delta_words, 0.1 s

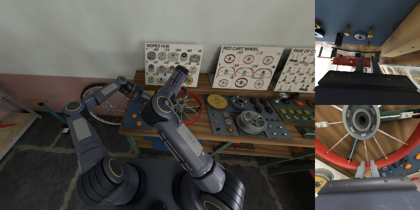R 74 575 535, -23 96 16, -57 0 -82, 16. L -62 617 558, 82 57 -7, 8 1 100, 18. Base. Head 5 52. Camera 678, 0 79 61, 100 0 0

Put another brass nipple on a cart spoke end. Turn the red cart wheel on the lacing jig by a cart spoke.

R right 0 L down 2 tipaway 0 B500500500
